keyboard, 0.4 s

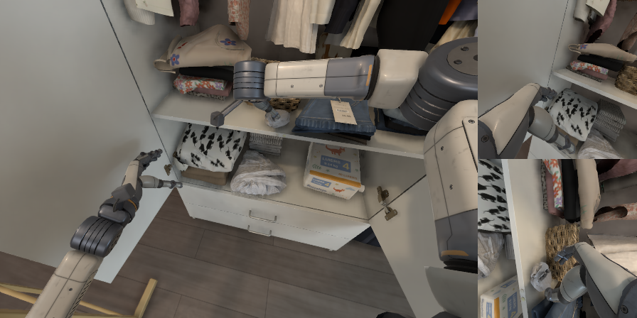R 90 308 462, 59 76 27, -32 -9 94, 59, tips 15 10 124, 24 84 126, 7 84 126, -10 41 66, -21 39 59. L -198 413 322, 57 53 63, 60 27 -76, 96, tips 15 12 123, 21 -106 124, 4 -106 125, -13 -107 122, -28 -104 102. Camera 1231, 0 76 65, 100 0 0

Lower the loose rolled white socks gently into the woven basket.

R> d15 f27 w6 e1 z33 thumb 0 -8 0 index 0 8 0 middle 0 8 0
